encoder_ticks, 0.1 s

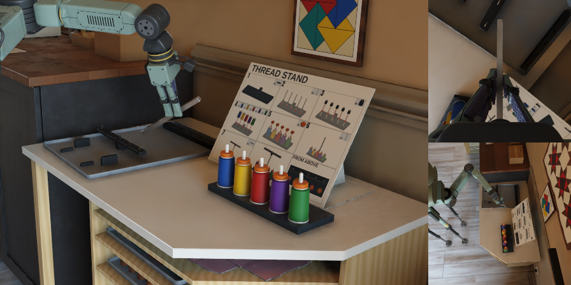R joints -52 103 86 117 96 83 -5, 736 -44 163, 34 6 -94, 83 46 33, 11. Torso joints 599. Base. Camera -231 -1182 538, 67 68 -30, 72 -69 2
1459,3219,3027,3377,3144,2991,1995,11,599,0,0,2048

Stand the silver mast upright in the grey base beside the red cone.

1494,3197,3013,3363,3196,2969,1891,0,600,0,0,2048
